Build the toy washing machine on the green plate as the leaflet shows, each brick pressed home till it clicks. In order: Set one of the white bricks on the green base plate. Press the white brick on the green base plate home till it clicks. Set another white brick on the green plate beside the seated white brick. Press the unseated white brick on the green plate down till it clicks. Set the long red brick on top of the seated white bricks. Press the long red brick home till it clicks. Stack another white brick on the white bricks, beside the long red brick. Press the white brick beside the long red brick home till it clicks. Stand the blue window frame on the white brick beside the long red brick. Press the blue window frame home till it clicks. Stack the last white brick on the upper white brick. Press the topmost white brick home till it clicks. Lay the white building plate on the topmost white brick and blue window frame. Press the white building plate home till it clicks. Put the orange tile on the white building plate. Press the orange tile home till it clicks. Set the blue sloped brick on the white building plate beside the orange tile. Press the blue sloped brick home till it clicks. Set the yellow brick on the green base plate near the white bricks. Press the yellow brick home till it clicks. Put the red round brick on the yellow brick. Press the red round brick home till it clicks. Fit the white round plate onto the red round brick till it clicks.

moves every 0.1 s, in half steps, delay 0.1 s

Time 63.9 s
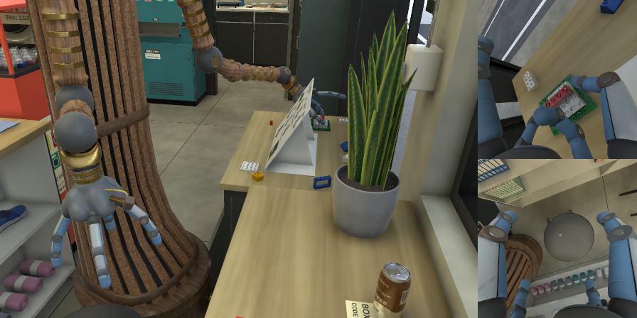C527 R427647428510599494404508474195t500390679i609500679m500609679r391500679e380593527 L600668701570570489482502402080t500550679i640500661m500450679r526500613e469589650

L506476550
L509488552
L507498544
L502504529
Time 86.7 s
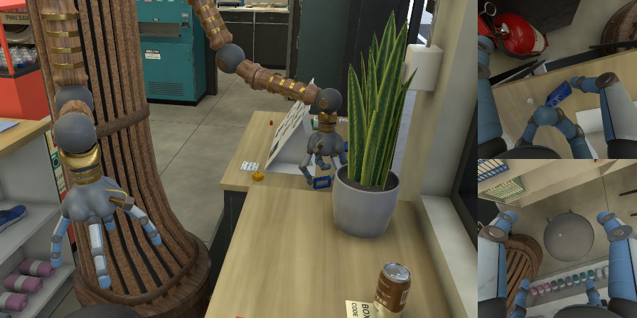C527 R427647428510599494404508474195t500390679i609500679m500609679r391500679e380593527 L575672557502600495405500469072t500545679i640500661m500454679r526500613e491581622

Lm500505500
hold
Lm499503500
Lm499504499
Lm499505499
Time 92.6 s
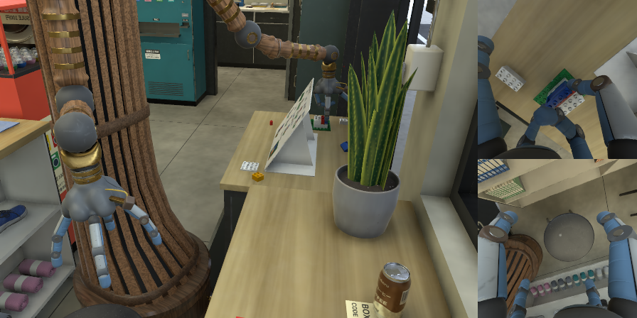C527 R427646428510599494404508474195t500390679i609500679m500609679r391500679e380593527 L605665701505600497482498402060t500540680i640500661m499461679r526500613e507567666

hold
Lt500513500m500493500
Lt500510498m500494499
Lt500508497
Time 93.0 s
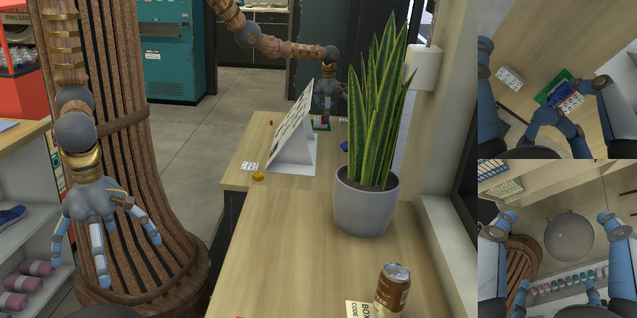C527 R427646428510599494404508474195t500390679i609500679m500609679r391500679e380593527 L605665701505600497482497402068t500546680i640500661m499459679r526500613e508567666

Lt500506499m500492500
Lt500502501
L497496498t500500501m501496501
Lt500497501
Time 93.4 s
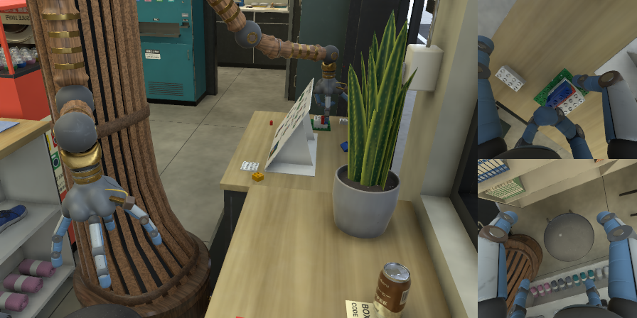C527 R427646428510599494404508474195t500390679i609500679m500609679r391500679e380593527 L605665701505600497482498402083t500553679i640500661m499451678r526500613e508567666

Lt500498500
hold
hold
L498478499
L498462503
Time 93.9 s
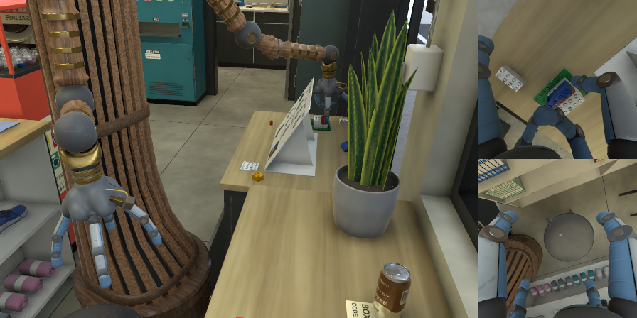C527 R427646428510599494404508474195t500390679i609500679m500609679r391500679e380593527 L605664701505600497482497402081t500550679i640500661m500450679r526500613e507567666

L501464526
L505476547
L507486551
L506496541
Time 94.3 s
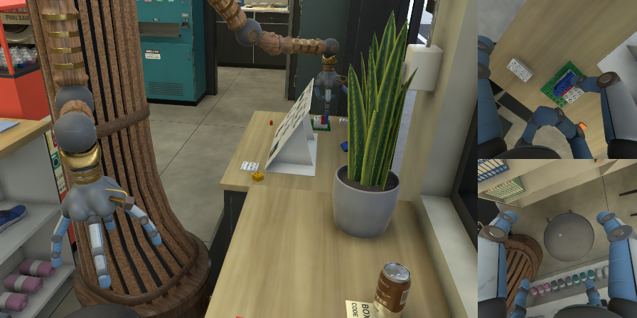C527 R427647428510599494404508474195t500390679i609500679m500609679r391500679e380593527 L606658708505600497482498402080t500550679i640500661m500450679r526500613e508565669

L503502527
L500506516
L498510508
L497512505
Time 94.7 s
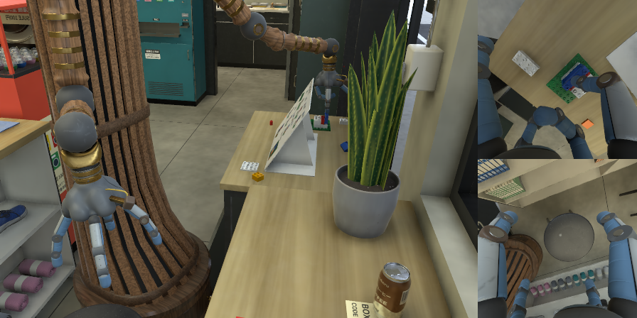C527 R427646428510599494404508474195t500390679i609500679m500609679r391500679e380593527 L607660713505600496482497402080t500550679i640500661m500450679r526500613e513559673

L498510503
L496514502
Lt500500501
Lt500499501
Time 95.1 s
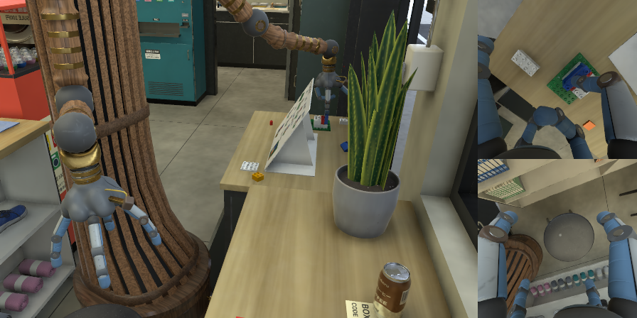C527 R427647428510599494404508474195t500390679i609500679m500609679r391500679e380593527 L607661714505600495482496402081t500550678i640500661m500450679r526500613e515556674

L497502498503500499500
L495494497t500498501
L496488495t500498501
L496480495
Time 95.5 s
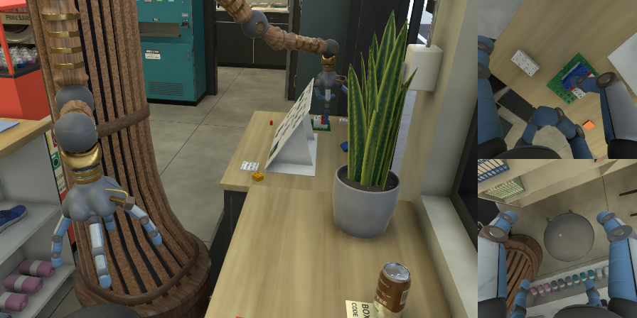C527 R428647428510599494404508474195t500390679i609500679m500609679r391500679e380593527 L607660714505600495482496402080t500549680i640500661m500450679r526500613e514558674

L496472495t500500499
L497468498t500501499
L497480501
Lt500501500
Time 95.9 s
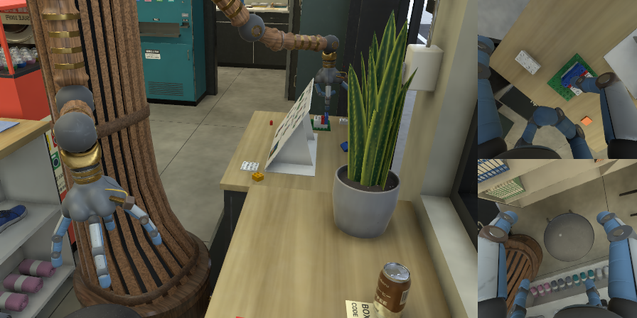C527 R427646428510599494404508474195t500390679i609500679m500609679r391500679e380593527 L607655713505600496482497402079t500549679i640500661m500450679r526500613e511561672

hold
hold
L494506490
L492514482
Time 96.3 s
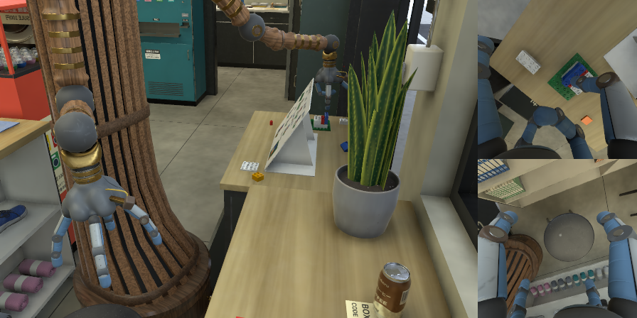C527 R428646428510599494404508474195t500390679i609500679m500609679r391500679e380593527 L607655713505600496482497402080t500549679i640500661m500450679r526500613e511561673

L494516483
L498512492
L497514498
L498516503
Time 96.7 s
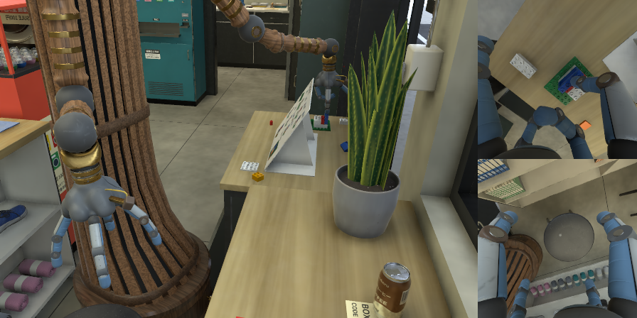C527 R427647428510599494404508474195t500390679i609500679m500609679r391500679e380593527 L606660711505600496482497402080t500549679i640500661m500450679r526500613e511561671

L498516503
L497518505
Lt500498500
Lt500497500
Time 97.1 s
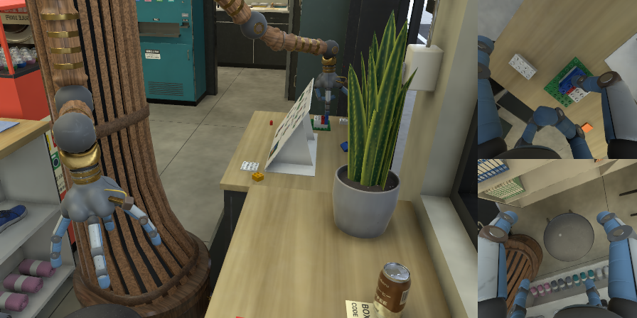C527 R427647428510599494404508474195t500390679i609500679m500609679r391500679e380593527 L607661711505600495482496402082t500551679i640500661m500450679r526500613e514559672

L497504498t500495501
L495494497t500494501
L496486495
L497480494e485512498
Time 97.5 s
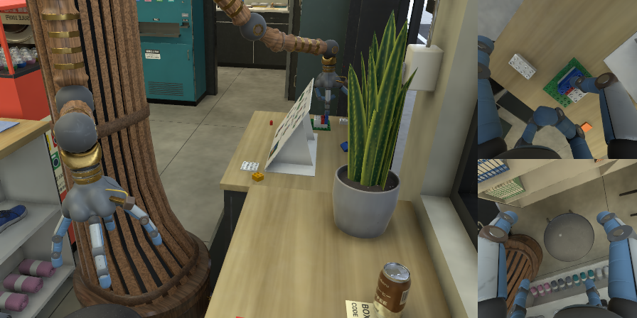C527 R428647428510599494404508474195t500390679i609500679m500609679r391500679e380593527 L607660711505600495482496402077t500547680i640500661m500450679r526500613e513560672

L496472495t500502500
L496468500t500504499
L496478500
hold
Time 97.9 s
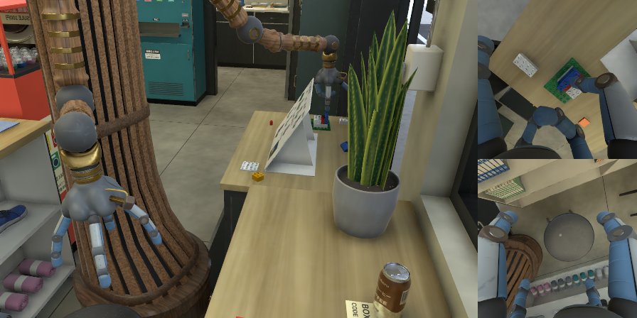C527 R427646428510599494404508474195t500390679i609500679m500609679r391500679e380593527 L607655711505600497482498402078t500548679i640500661m500450679r526500613e509563672

Lt500501500
hold
L498498499
L499506502
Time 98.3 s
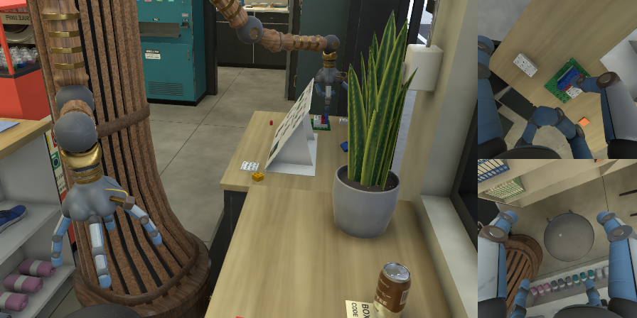C527 R428646428510599494404508474195t500390679i609500679m500609679r391500679e380593527 L607655711505600496482497402080t500549679i640500661m500450679r526500613e509563672

L498516503
L498518503
L500514504
L499512506
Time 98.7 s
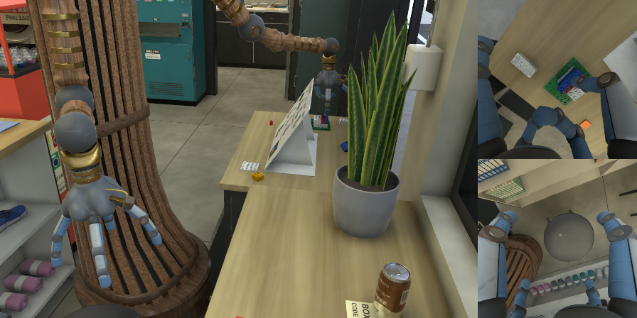C527 R427646428510599494404508474195t500390679i609500679m500609679r391500679e380593527 L607659711505600496482497402080t500549679i640500661m500450679r526500613e511561672

L495512504
L495512504
L495512504
L495512504t500499501
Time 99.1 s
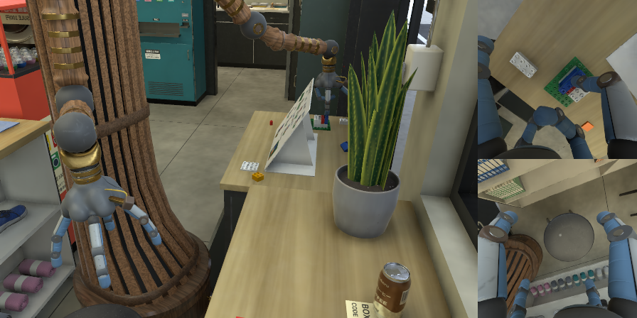C527 R427647428510599494404508474195t500390679i609500679m500609679r391500679e380593527 L607661712505600496482497402081t500551679i640500661m500450679r526500613e513559673

L496510502t500498501
L497502498t500497501
L496494495t500496501
L499488495t500496501
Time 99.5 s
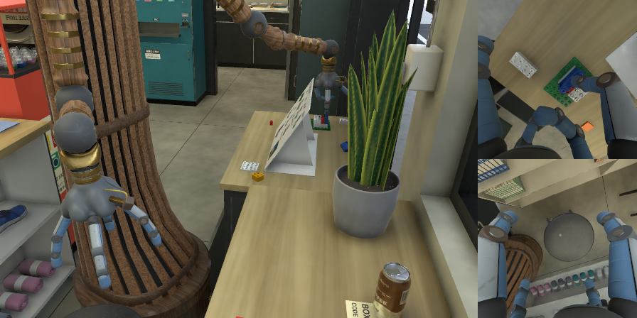C527 R428647428510599494404508474195t500390679i609500679m500609679r391500679e380593527 L607660712505600495482496402079t500549680i640500661m500450679r526500613e513559673

L499480495t500497500
L498472496t500500499
L496470500t500503499
L497478501
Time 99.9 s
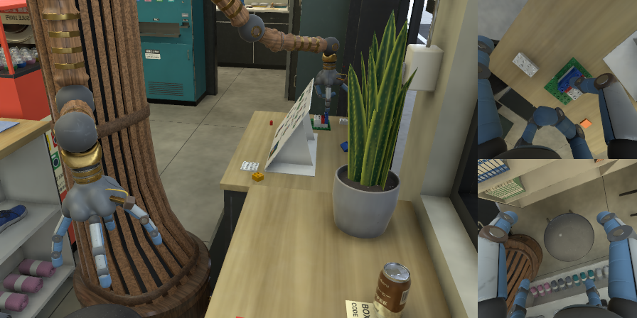C527 R428646428510599494404508474195t500390679i609500679m500609679r391500679e380593527 L607657712505600496482497402077t500547679i640500661m500450679r526500613e511561672

hold
hold
L474486508
L447478520
